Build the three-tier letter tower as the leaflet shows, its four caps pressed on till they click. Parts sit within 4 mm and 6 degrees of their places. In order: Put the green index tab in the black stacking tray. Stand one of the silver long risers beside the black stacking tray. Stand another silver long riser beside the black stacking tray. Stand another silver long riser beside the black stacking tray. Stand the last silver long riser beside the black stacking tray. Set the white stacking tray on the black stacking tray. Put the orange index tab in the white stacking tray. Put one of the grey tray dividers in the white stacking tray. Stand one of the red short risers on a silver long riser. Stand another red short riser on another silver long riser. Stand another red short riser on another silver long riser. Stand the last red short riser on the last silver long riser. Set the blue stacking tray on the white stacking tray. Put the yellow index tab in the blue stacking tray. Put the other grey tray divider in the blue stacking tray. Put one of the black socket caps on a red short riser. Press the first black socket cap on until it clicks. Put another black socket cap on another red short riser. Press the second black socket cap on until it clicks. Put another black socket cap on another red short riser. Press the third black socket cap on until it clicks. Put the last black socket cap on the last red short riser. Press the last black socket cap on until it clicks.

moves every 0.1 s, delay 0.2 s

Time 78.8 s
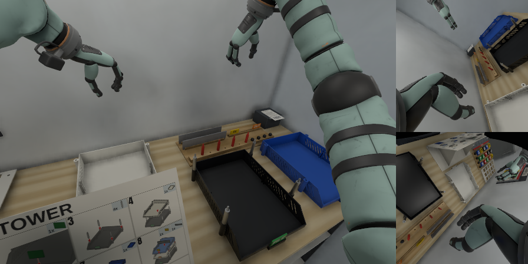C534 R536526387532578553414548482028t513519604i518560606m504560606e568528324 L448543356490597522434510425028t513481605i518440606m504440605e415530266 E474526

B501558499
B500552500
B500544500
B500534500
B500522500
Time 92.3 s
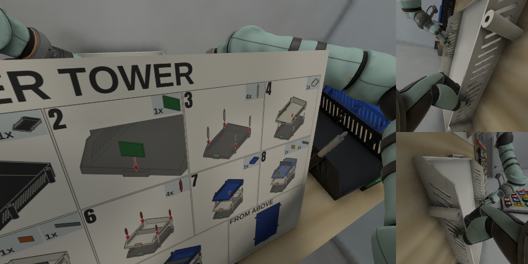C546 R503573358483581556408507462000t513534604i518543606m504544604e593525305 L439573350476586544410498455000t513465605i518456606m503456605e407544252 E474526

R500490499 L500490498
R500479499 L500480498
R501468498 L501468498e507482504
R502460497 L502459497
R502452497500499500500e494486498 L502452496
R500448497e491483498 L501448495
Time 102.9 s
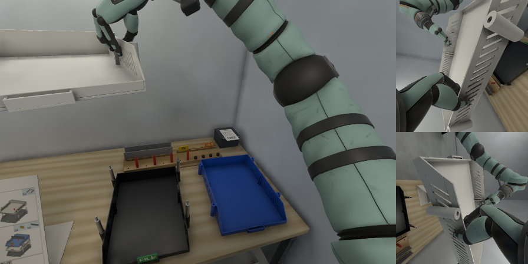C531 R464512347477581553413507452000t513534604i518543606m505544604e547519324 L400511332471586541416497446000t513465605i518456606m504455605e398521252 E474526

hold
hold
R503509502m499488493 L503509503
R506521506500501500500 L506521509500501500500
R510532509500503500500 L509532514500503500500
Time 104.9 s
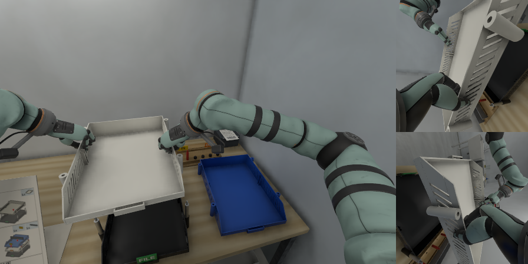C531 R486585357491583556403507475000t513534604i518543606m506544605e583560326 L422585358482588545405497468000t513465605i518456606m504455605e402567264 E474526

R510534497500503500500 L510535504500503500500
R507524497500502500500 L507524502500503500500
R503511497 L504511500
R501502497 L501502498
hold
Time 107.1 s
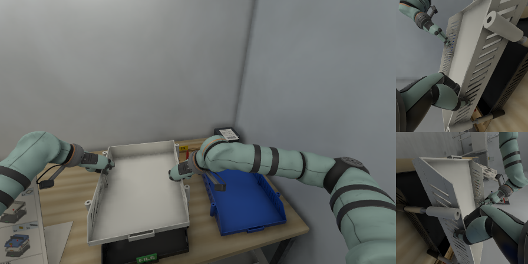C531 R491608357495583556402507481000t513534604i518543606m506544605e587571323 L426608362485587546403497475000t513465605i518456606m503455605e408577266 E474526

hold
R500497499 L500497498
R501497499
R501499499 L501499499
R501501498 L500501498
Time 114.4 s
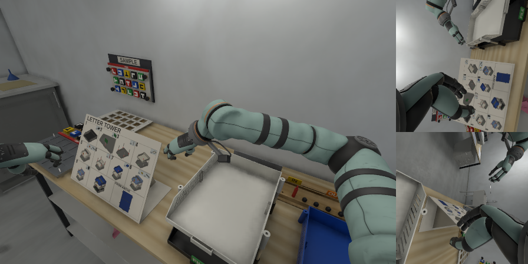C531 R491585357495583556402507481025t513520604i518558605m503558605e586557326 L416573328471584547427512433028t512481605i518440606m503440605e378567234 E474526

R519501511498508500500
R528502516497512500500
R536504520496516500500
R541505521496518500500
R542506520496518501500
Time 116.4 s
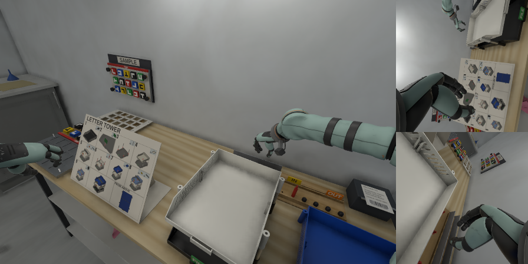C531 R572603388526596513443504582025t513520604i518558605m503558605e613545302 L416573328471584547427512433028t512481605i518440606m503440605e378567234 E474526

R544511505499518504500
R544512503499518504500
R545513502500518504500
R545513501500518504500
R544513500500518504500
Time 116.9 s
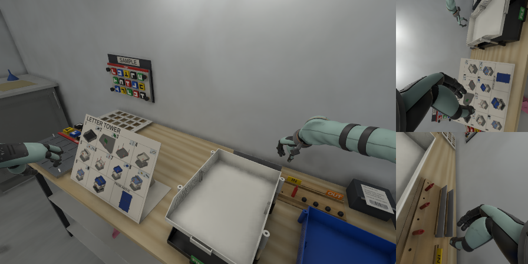C531 R597611392519598503473503596025t513520604i518558605m503558605e614546300 L415573328471584547427512433028t512481605i518440606m503440605e378567234 E474526

R544514498501517503500
R544515496501517503500
R543515493501518504500
R542516490501518504500
R541518487502518504500
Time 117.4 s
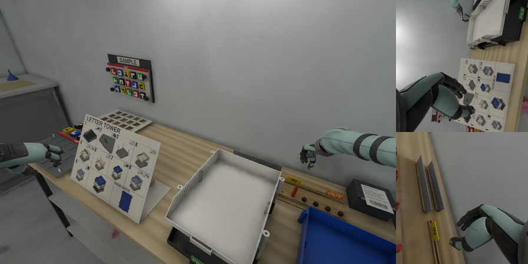C531 R621620391511599498506502600025t513520605i518558605m503558605e615550300 L415573328471584547427512433028t512481605i518440606m503440605e378567234 E474526

R540518483502518503500
R536518478502517503500
R531518475502516503500
R523514477502514503500
R515510482502510502500
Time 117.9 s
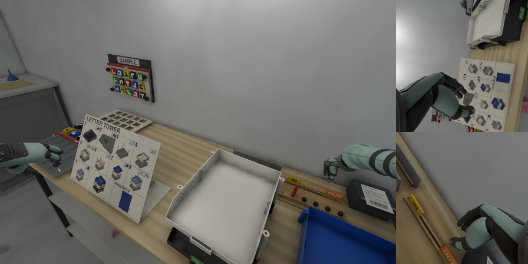C531 R643631383502600498539501592025t513520605i518558605m503558605e617554297 L415573328471584547427512433028t512481605i518440606m503440605e378567234 E474526

R507504489
hold
hold
hold
hold
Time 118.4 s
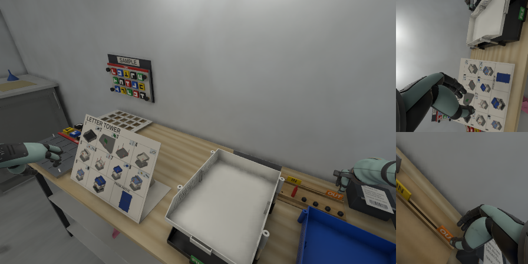C531 R648635377500600500549500587025t513520605i518558605m503558605e618553296 L415573328471584547427512433028t512481605i518440606m503440605e378567234 E474526

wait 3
R499498499500501500500
hold
R499498499
R499498499
hold
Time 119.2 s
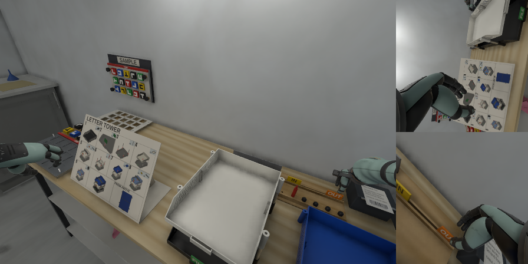C531 R648635377500600500550500587025t513520605i518558605m503558605e618553296 L415573328471584547427512433028t512481605i518440606m503440605e378567234 E474526

hold
R499506499500499500500
R498514500
R498517500e496514508
R499516500e496514507
R500511499
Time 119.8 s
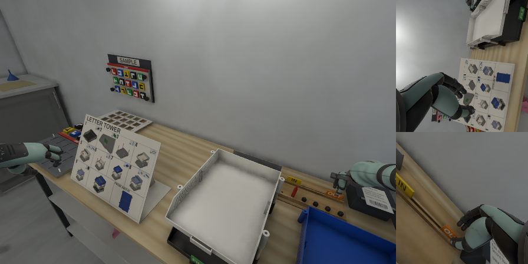C531 R647641378499600500549501587025t513520605i518558605m503558605e617558298 L415573328471584547427512433028t512481605i518440606m503440605e378567234 E474526

R500506498
R499500499
hold
hold
Rt501507500i500495500m500494500
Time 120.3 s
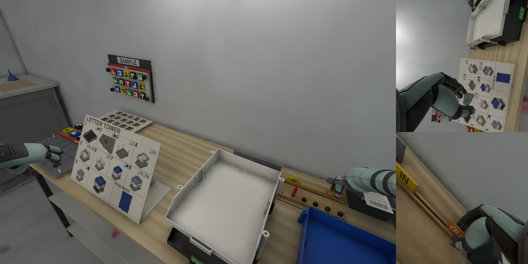C531 R647645378500600500549500587025t513520605i518558605m503558605e617561299 L415573328471584547427512433028t512481605i518440606m503440605e378567234 E474526

Rt500508501m500495501
Rt500508500i501495500m500495501
R500498498t501508500i500495500m500495501
Ri500495500m500494500
Ri500495500m500494499
Ri500495500
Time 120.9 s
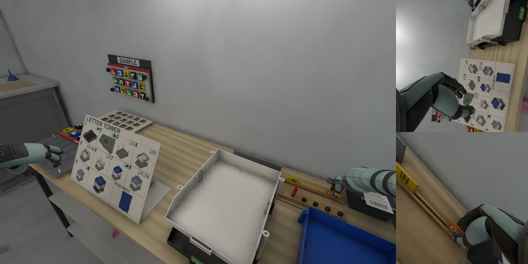C531 R648645378500600500549500587006t514531605i518550605m503550606e617561299 L415573328471584547427512433028t512481605i518440606m503440605e378567234 E474526

hold
Rt499501499m500497499
Rt499502498i499498499m501496498
Rt499503498i499497499m501495498
Rt499504498i499496498m501494498
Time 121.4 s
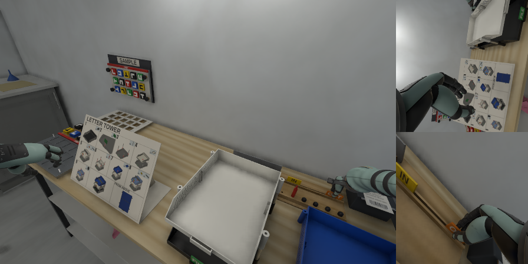C531 R648645378500600500549500587001t513532604i518546605m504546605e617561298 L415573328471584547427512433028t512481605i518440606m503440605e378567234 E474526

R499497499t499506498
R499492498t499508499i500496499
R499486498t498507499m499496498
R499482498
R498481499
R495478502
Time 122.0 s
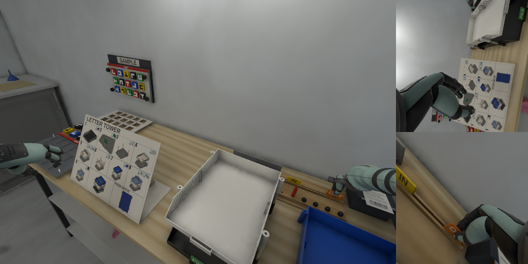C531 R647642378500600500549500587000t512532605i518545605m503545605e617557298 L415573328471584547427512433028t512481605i518440606m503440605e378567234 E474526

R489475505500499500500
R480468507500498500500
R473460508500497500500
R468458506500496499500
R464460505500496499500
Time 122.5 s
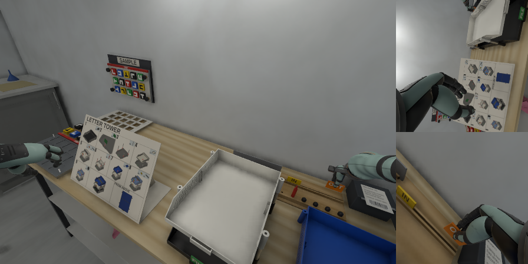C531 R641628381500600500547500588000t512532605i518545605m503545605e617546296 L415573328471584547427512433028t512481605i518440606m503440605e377567234 E474526

R461462503500496499500
R459465501500495500500
R457467498500495500500
R456469497500495500500
R454472495500495499500
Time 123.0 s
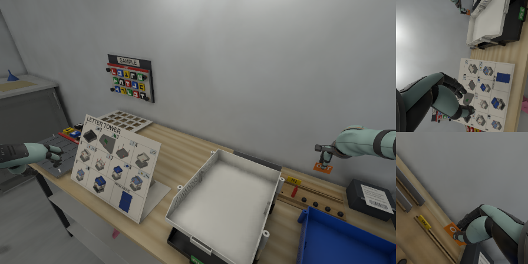C531 R621608383502600501540499592000t512532605i518545605m503545605e616534292 L415573328471584547427512433028t512481605i518440606m503440605e378567234 E474526

R453474493500495499500
R452476491499495500500
R452478490499495500500
R451481488500495500500
R451482487500494500500
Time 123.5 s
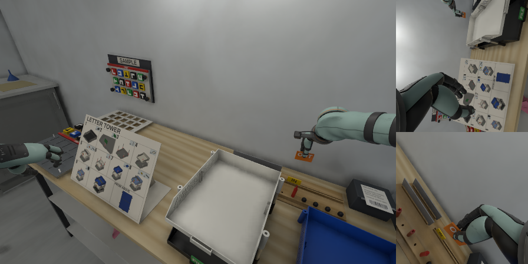C531 R596594380504600501532498595000t512532605i518545605m503545605e615530291 L415573328471584547427512433028t512481605i518440606m503440605e378567234 E474526

R451484486500495500500
R450485485500495499500
R451487485500495499500
R451489484500495500500
R450490482500495500500
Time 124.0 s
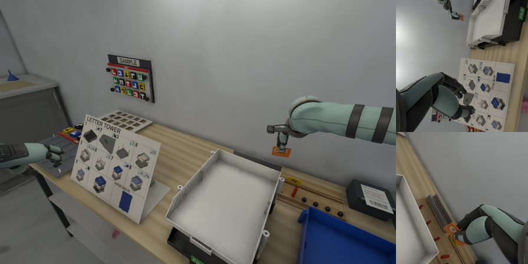C531 R569586373506600502522496597000t512532605i518545605m503545605e614536297 L415573328471584547427512433028t512481605i518440606m503440605e378567234 E474526

R451490482500495499500
R451492481500495499500e478519531
R451494480500495499500
R451494480500495499500
R452495479500495500500
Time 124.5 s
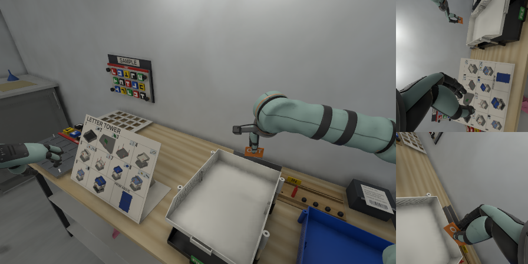C531 R540582362507600503512496599000t512532605i518545605m503545605e604547312 L415573328471584547427512433028t512481605i518440606m503440605e378567234 E474526

R452497478500496500500
R452498477500497499500
R452498476
R453500476500499500500
R453501475500499501500
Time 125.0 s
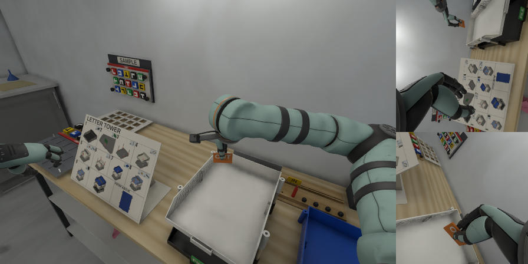C531 R516581352509600504506495600000t512532605i518545605m503545605e583547326 L416573328471584547427512433028t512481605i518440606m503440605e378567234 E474526

R454502473e452478510
R456505471e450470504 Le500500501
R460507471e451475500
R470506475
R481505481
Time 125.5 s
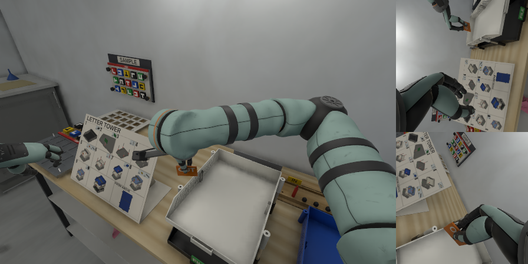C531 R491583338509600505505495600000t512532605i518545605m503545605e556534330 L416573328471584547427512433028t512481605i518440606m503440605e378566234 E474526

R492504490e487498499
hold
hold
R501498499
R501498498
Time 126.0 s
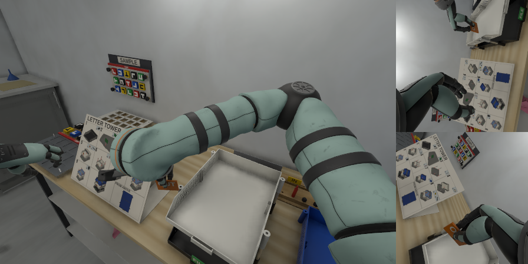C531 R484586332508600505505495600000t512532605i518545605m503545605e549532330 L416573328471584547427512433028t512481605i518440606m503440605e378566234 E474526

R501493498e498478493 L501492498e500491499
R501484498e497455485 L501484498e500478497
R501475498e497448482 L502476497e501470496
R502472498e497451482 L502473497e502468496
R502473499e497455483 L502473499e503469497
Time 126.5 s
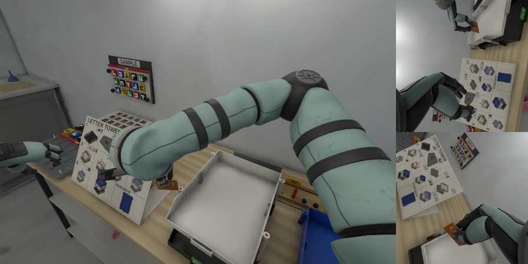C530 R483585332508600505505495600000t512532605i518545605m503545605e548519325 L415572329471584547427512433028t512481605i518440606m503440605e378562233 E474526

R501476500e496462486 L501477500e503473498
R500480501500500500500e495468489 L500481501e503476498
R500484501e493470490 L500485501e502478498
R501491500e492475491 L501491501e502484498
R501497499e494486494
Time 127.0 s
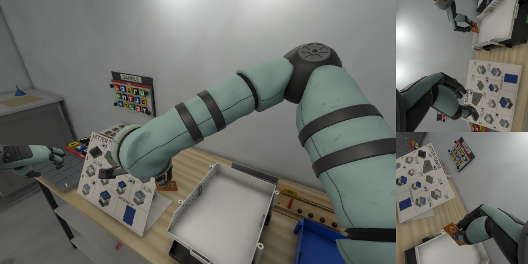C528 R481585337508600505505495600000t512532605i518545605m503545605e543511322 L413573333471584547427512433028t512481605i518440606m503440605e376559236 E474526

hold
L501499499
hold
hold
B499501498
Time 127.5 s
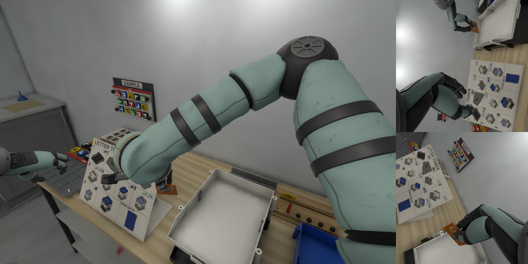C528 R480588338508600505505495600000t512532605i518545605m503545605e542510321 L412575334471584547427512433028t512481605i518440606m503440605e376561237 E474526

B497504489
B495508477
B493512466
B490515455
B488519445
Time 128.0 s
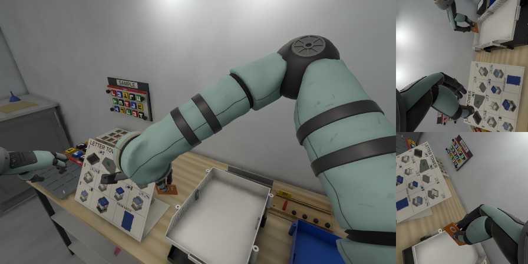C528 R480588338508600504505495600000t512532605i518545605m503545605e541510321 L412575334471584547427512433028t512481605i518440606m503440605e376561236 E474526

B486522437
B485524431
B484526427
B484527424
B484527423
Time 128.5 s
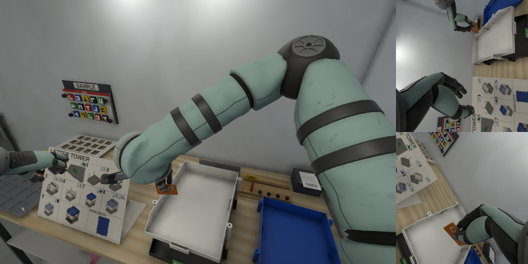C528 R480588338508600505505495600000t512532605i518545605m503545605e543510319 L412575334471584547427512433028t512481605i518440606m503440605e375561239 E474526

B484527425
B484526429
B486523434
B487521441
B489518449
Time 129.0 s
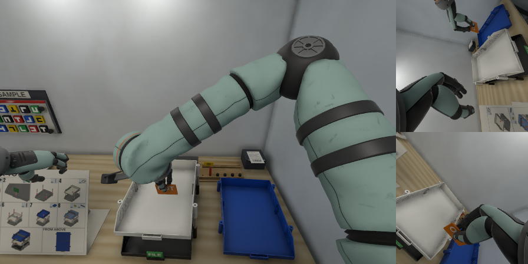C528 R480588338508600505505495600000t512532605i518545605m503545605e543510320 L412575334471584547427512433028t512481605i518440606m503440605e376561239 E474526

B491514460
B493510471
B496506483
hold
hold
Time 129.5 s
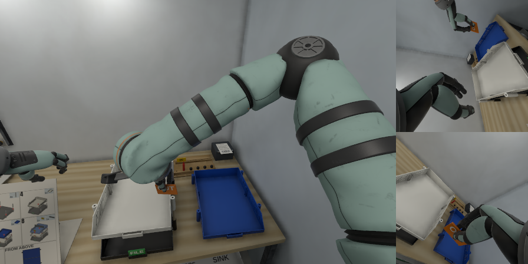C528 R480588338508600505505495600000t512532605i518545605m503545605e542511322 L412575335471584547427513433028t512481605i518440606m503440605e377561238 E474526

R496507501500499500500 B500500500
R489517501499497500500
R480526501499495500500
R475533501499494500500
R472536500499494500500
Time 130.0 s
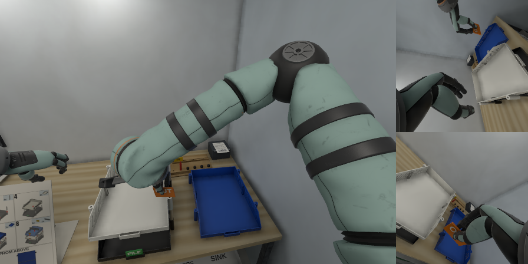C528 R476593339508600504502496600000t512532605i518545605m503545605e536516323 L412575334471584547427512433028t512481605i518440606m503440605e376561237 E474526

R471537499499494500500
R471537498499493500500
R472537498499493501500
R472536497499493501500
R472534497499494501500
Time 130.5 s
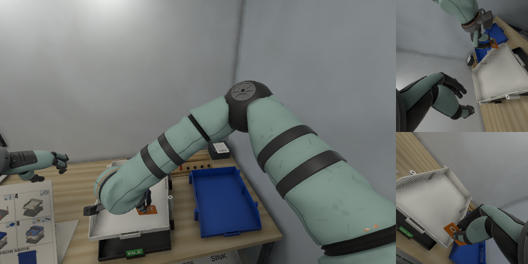C528 R461614339510599502490499600000t512532605i518545605m503545605e521533326 L412575334471584547427512433028t512481605i518440606m503440605e376561237 E474526

R477527497500495501500
R485518498500496501500
R493508498
R499501499
hold
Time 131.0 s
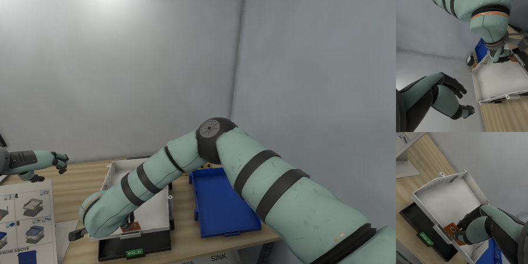C528 R449629337510599501482501598000t512532605i518545605m503545605e512546324 L412575334471584547427513433028t512481605i518440606m503440605e377561237 E474526

hold
hold
hold
hold
hold
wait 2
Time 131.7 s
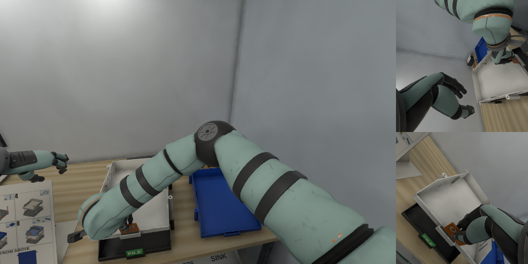C528 R448629337509600501481500598000t512532605i518545605m503545605e512546324 L412575334471584547427513433028t512481605i518440606m503440605e376561237 E474526

hold
R503499500
R504499500
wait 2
R500501499500499500500
R499504499
R499504500
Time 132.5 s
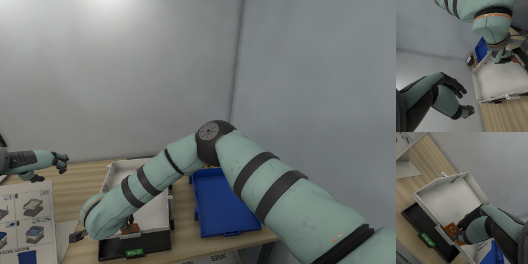C528 R449629338509600501481500598000t512532605i518545605m503545605e512546325 L412575334471584547427513433028t512481605i518440606m503440605e376561237 E474526

R500503501
R501502501
R501500502
R501501502
R501502501
